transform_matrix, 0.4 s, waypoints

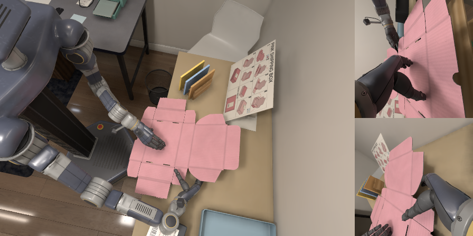R 634 -132 853, -30 90 -31, 95 25 -19, 96, tips 15 -12 123, 20 105 124, 4 106 125, -13 107 122, -28 104 102. L 445 7 797, 57 33 -75, -59 80 -9, 96, tips 18 8 124, 18 -106 124, 4 -106 125, -13 -107 122, -28 -104 102. Base. Camera 550 -302 1753, -2 42 -91, 98 19 7
right matrix: 0.095 0.949 -0.301 0.634 0.353 0.250 0.902 -0.132 0.931 -0.192 -0.311 0.853; gripper: 0.096; thumb: 0.015 -0.012 0.123; index: 0.020 0.105 0.124; middle: 0.004 0.106 0.125; ring: -0.013 0.107 0.122; little: -0.028 0.104 0.102
left matrix: -0.576 -0.591 0.566 0.445 -0.496 0.802 0.333 0.007 -0.650 -0.089 -0.754 0.797; gripper: 0.096; thumb: 0.018 0.008 0.124; index: 0.018 -0.106 0.124; middle: 0.004 -0.106 0.125; ring: -0.013 -0.107 0.122; little: -0.028 -0.104 0.102
base: 0.000 0.000 0.000

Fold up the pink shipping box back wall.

right matrix: -0.003 0.932 -0.363 0.620 0.435 0.328 0.838 -0.136 0.900 -0.155 -0.407 0.869; index: 0.021 0.106 0.124; middle: 0.004 0.105 0.126
left matrix: -0.607 -0.606 0.515 0.448 -0.371 0.789 0.491 0.010 -0.703 0.107 -0.703 0.790; thumb: 0.016 0.011 0.123; index: 0.022 -0.105 0.125; middle: 0.004 -0.105 0.125
base: 0.000 0.000 0.001
